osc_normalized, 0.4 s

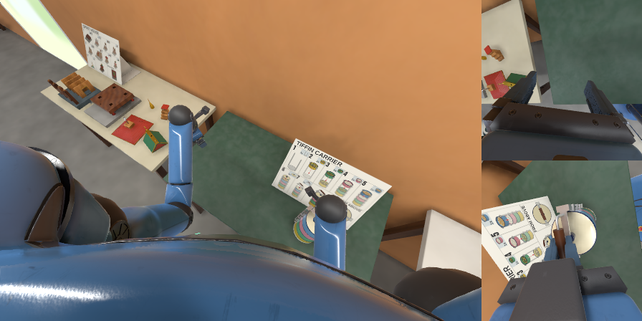R 302 -270 265, 15 -34 -93, -77 55 -33, 17. L 547 301 293, 35 7 -93, -64 -72 -29, 94. Base. Camera 95 13 965, 48 10 -87, 20 -98 0

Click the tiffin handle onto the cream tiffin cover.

[-0.001, 0.000, -0.023, 0.000, 0.000, 0.000, 1.00, 0.000, 0.000, 0.000, 0.000, 0.000, 0.000, -1.00, 0.000, 0.000, 0.000]
